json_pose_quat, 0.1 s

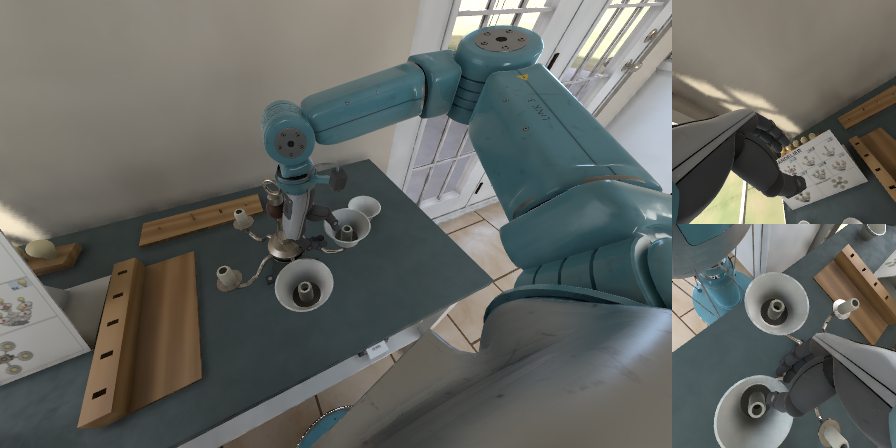R 417 -218 161, -12 -63 -77, 9 77 -64, 26, tips 15 25 124, 21 67 125, 4 66 125. L 539 329 549, 0 0 -100, -100 0 0, 50, tips 15 -14 125, 21 -79 125, 4 -80 126. Base. Head -37 47. Camera 167 -48 516, 54 -41 -73, -61 -79 0
{"right": {"position": [0.417, -0.218, 0.161], "rotation": [0.041, -0.063, -0.939, 0.336], "gripper": 0.026, "thumb": [0.015, 0.025, 0.124], "index": [0.021, 0.067, 0.125], "middle": [0.004, 0.066, 0.125]}, "left": {"position": [0.539, 0.329, 0.549], "rotation": [0.002, -0.705, 0.709, 0.000], "gripper": 0.050, "thumb": [0.015, -0.014, 0.125], "index": [0.021, -0.079, 0.125], "middle": [0.004, -0.080, 0.126]}, "base": [0.000, 0.000, 0.000], "head": [-0.654, 0.821]}

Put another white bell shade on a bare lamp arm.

{"right": {"position": [0.418, -0.217, 0.161], "gripper": 0.030, "thumb": [0.015, 0.024, 0.124], "index": [0.021, 0.069, 0.125], "middle": [0.004, 0.069, 0.125]}, "left": {"middle": [0.004, -0.080, 0.125]}}
